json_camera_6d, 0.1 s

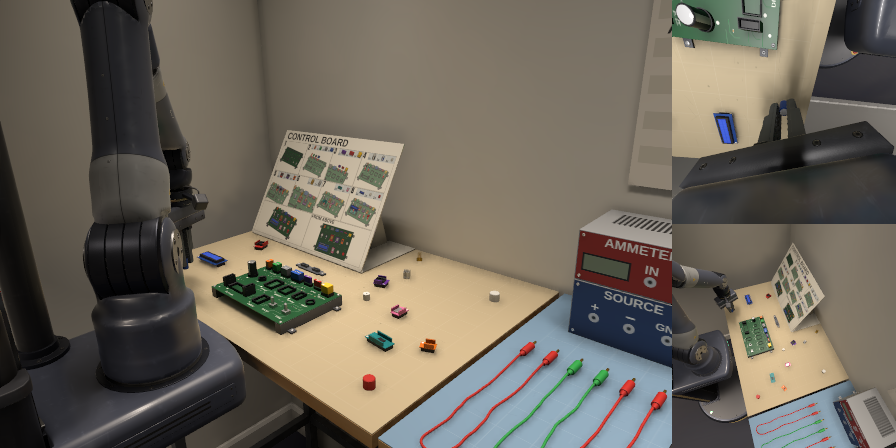R -316 73 1068, 4 95 32, -39 31 -87, 11. Base. Camera 1315, -4 -95 -32
{"arm": {"position": [-0.316, 0.073, 1.068], "rotation": [0.919, 0.085, -0.384, -0.391, 0.307, -0.867], "gripper": 0.011}, "base": [0.000, 0.000, 0.000]}

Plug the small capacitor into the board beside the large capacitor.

{"arm": {"position": [-0.301, 0.057, 1.062], "rotation": [0.998, -0.030, -0.052, -0.040, 0.317, -0.947], "gripper": 0.000}, "base": [0.000, 0.000, 0.000]}
